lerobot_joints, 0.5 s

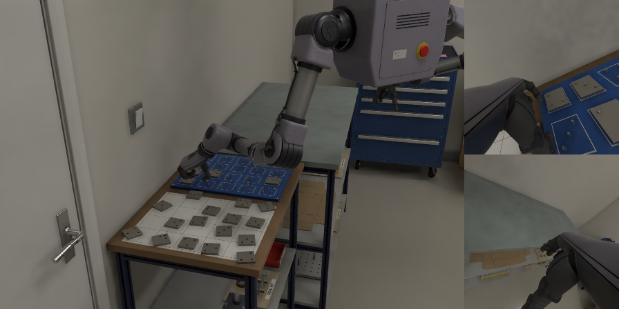R joints -41 69 129 16 -45 58, 362 -401 196, 0 0 -100, 100 0 0, 96, tips 15 -12 123, 26 105 124, 5 106 125, -16 106 122, -40 102 103. L joints -12 22 93 -8 -56 69, 409 466 42, 11 -10 -99, -60 -80 2, 37, tips 15 -11 115, 24 -82 116, 5 -44 74, -11 -40 66, -27 -38 59. Torso joints 653. Base. Camera -1032 1054 809, 82 -42 -40, -47 -88 -2
{"right_j1.pos": -41.4, "right_j2.pos": 69.3, "right_j3.pos": 129.4, "right_j4.pos": 15.7, "right_j5.pos": -44.5, "right_j6.pos": 57.6, "right_grip.pos": 100, "right_thumb_x.pos": 15.0, "right_thumb_y.pos": -12.0, "right_thumb_z.pos": 123.1, "right_index_x.pos": 25.9, "right_index_y.pos": 105.4, "right_index_z.pos": 124.4, "right_middle_x.pos": 5.0, "right_middle_y.pos": 106.3, "right_middle_z.pos": 125.3, "right_ring_x.pos": -16.1, "right_ring_y.pos": 106.2, "right_ring_z.pos": 121.7, "right_little_x.pos": -39.7, "right_little_y.pos": 102.0, "right_little_z.pos": 103.2, "left_j1.pos": -11.5, "left_j2.pos": 22.0, "left_j3.pos": 93.3, "left_j4.pos": -7.7, "left_j5.pos": -56.4, "left_j6.pos": 68.5, "left_grip.pos": 39, "left_thumb_x.pos": 15.1, "left_thumb_y.pos": -10.7, "left_thumb_z.pos": 114.7, "left_index_x.pos": 23.9, "left_index_y.pos": -81.9, "left_index_z.pos": 116.3, "left_middle_x.pos": 5.0, "left_middle_y.pos": -43.6, "left_middle_z.pos": 73.8, "left_ring_x.pos": -11.3, "left_ring_y.pos": -39.8, "left_ring_z.pos": 65.7, "left_little_x.pos": -27.1, "left_little_y.pos": -37.7, "left_little_z.pos": 59.2, "t1.pos": 653.1, "forward.pos": 0.0, "left.pos": 0.0, "turn_left.pos": 0.0}

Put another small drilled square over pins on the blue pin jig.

{"right_j1.pos": -41.1, "right_j2.pos": 68.8, "right_j3.pos": 129.5, "right_j4.pos": 15.8, "right_j5.pos": -44.9, "right_j6.pos": 57.0, "right_grip.pos": 100, "right_thumb_x.pos": 15.0, "right_thumb_y.pos": -12.0, "right_thumb_z.pos": 123.1, "right_index_x.pos": 25.9, "right_index_y.pos": 105.4, "right_index_z.pos": 124.4, "right_middle_x.pos": 5.0, "right_middle_y.pos": 106.3, "right_middle_z.pos": 125.3, "right_ring_x.pos": -16.1, "right_ring_y.pos": 106.2, "right_ring_z.pos": 121.8, "right_little_x.pos": -39.7, "right_little_y.pos": 102.0, "right_little_z.pos": 103.2, "left_j1.pos": -19.3, "left_j2.pos": 26.1, "left_j3.pos": 93.7, "left_j4.pos": -6.9, "left_j5.pos": -50.3, "left_j6.pos": 73.9, "left_grip.pos": 38, "left_thumb_x.pos": 15.2, "left_thumb_y.pos": -10.6, "left_thumb_z.pos": 114.7, "left_index_x.pos": 23.7, "left_index_y.pos": -81.9, "left_index_z.pos": 116.3, "left_middle_x.pos": 5.0, "left_middle_y.pos": -43.6, "left_middle_z.pos": 73.9, "left_ring_x.pos": -11.5, "left_ring_y.pos": -40.1, "left_ring_z.pos": 65.4, "left_little_x.pos": -27.1, "left_little_y.pos": -37.7, "left_little_z.pos": 59.3, "t1.pos": 653.1, "forward.pos": 0.0, "left.pos": 0.0, "turn_left.pos": 0.0}
